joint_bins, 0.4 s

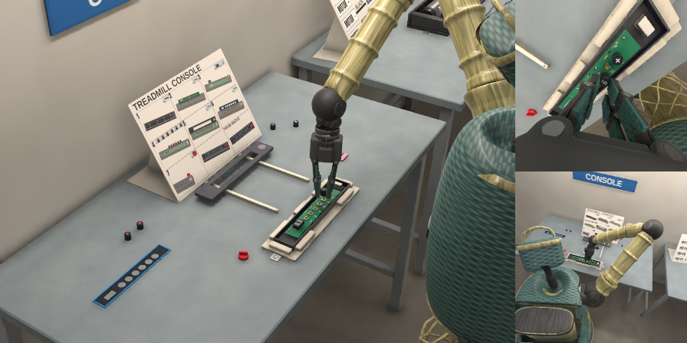R joints 149 36 27 137 -54 -40 -45, 492 -147 82, -5 19 -98, -98 -21 1, 16. Torso joints 567. Base. Camera 135 1309 1171, 29 -77 -57, -94 -35 0

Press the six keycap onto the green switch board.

127 127 127 128 127 130 129 0 128 128 128 128
